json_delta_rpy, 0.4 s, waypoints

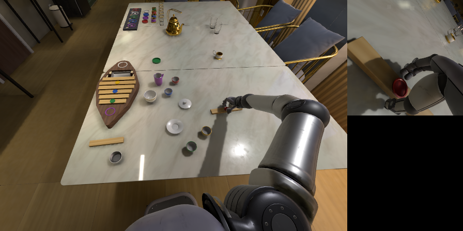R 532 -467 17, 0 0 -100, 100 -8 0, 48, tips 12 9 105, 20 70 106, 6 69 106, -8 34 55. Base. Head -15 55. Camera 121 -21 675, 55 -15 -82, -26 -97 0

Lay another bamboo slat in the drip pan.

{"arm": {"position": {"x": 0.0, "y": 0.0, "z": -0.2}, "rotation": {"roll": 0.0, "pitch": -0.1, "yaw": 0.0}, "grip": 0.39, "thumb": {"thumb_x": 2.0, "thumb_y": 11.0, "thumb_z": 0.0}, "index": {"index_x": -2.0, "index_y": -5.5, "index_z": 0.0}, "middle": {"middle_x": -2.5, "middle_y": -5.5, "middle_z": 0.0}, "ring": {"ring_x": 0.2, "ring_y": 0.2, "ring_z": 0.0}}, "base": {"forward": 0.0, "left": 0.1, "turn_left": 0.0}}
